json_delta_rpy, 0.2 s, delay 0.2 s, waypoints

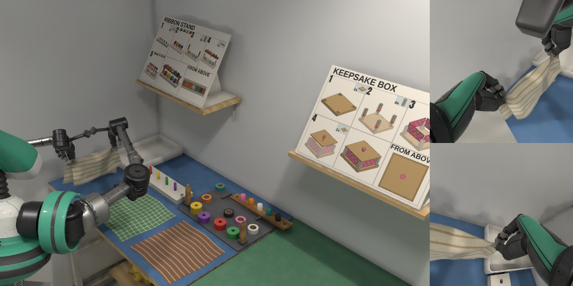R 771 -171 164, 23 7 -97, 88 41 24, 0, tips 16 36 123, 21 47 125, 7 47 126, -12 47 122, -28 49 109. L 625 -37 169, 24 -5 -97, -87 -45 -19, 0, tips 15 -44 124, 21 -58 125, 4 -56 125, -13 -52 122, -27 -54 109. Base. Camera -1042 -759 1165, 88 7 -47, 8 -100 1

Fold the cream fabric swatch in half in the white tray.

{"right": {"position": {"x": 0.6, "y": -0.9, "z": -1.0}, "rotation": {"roll": -0.2, "pitch": 0.3, "yaw": 0.0}, "thumb": {"thumb_x": 3.4, "thumb_y": 29.6, "thumb_z": -14.1}, "index": {"index_x": -2.2, "index_y": -17.0, "index_z": -8.4}, "middle": {"middle_x": -1.8, "middle_y": -9.3, "middle_z": -5.6}, "ring": {"ring_x": 0.0, "ring_y": -0.1, "ring_z": 0.0}, "little": {"little_x": 0.1, "little_y": 0.0, "little_z": 0.0}}, "left": {"position": {"x": -0.6, "y": 0.2, "z": -0.6}, "rotation": {"roll": -0.7, "pitch": 0.4, "yaw": -0.1}, "grip": 0.01, "thumb": {"thumb_x": 5.0, "thumb_y": -31.7, "thumb_z": -17.2}, "index": {"index_x": -0.8, "index_y": 15.9, "index_z": -6.7}, "middle": {"middle_x": 0.0, "middle_y": 8.8, "middle_z": -3.9}, "ring": {"ring_x": 0.0, "ring_y": 0.1, "ring_z": 0.0}, "little": {"little_x": 0.1, "little_y": 0.0, "little_z": 0.0}}}
